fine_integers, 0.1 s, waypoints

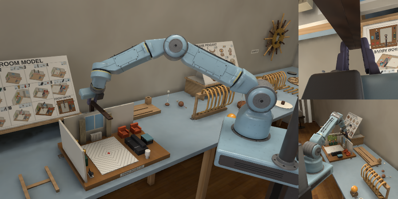R 780 131 194, 38 -27 -88, 56 83 -1, 21. Base. Camera 177 1079 702, 30 -87 -40, -93 -35 7
77983,13060,19382,7761,25558,-2045,2060,0,0,0

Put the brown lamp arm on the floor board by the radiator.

78041,12978,17681,7749,25549,-2028,0,1,1,3
